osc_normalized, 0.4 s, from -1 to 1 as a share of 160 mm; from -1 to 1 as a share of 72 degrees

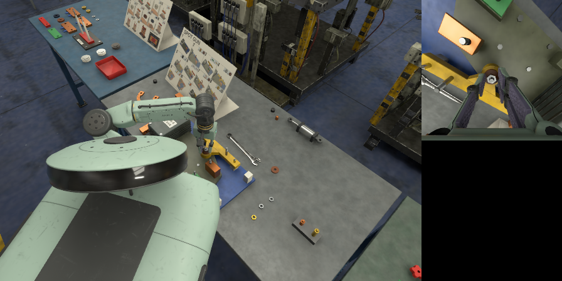R 564 -35 83, 1 0 -100, -4 100 0, 25. Base. Camera -91 -245 1005, 59 17 -79, 28 -96 0

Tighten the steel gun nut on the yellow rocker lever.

[0.002, -0.006, 0.000, -0.003, -0.001, 0.695, 0.58, 0.000, 0.000, 0.000]
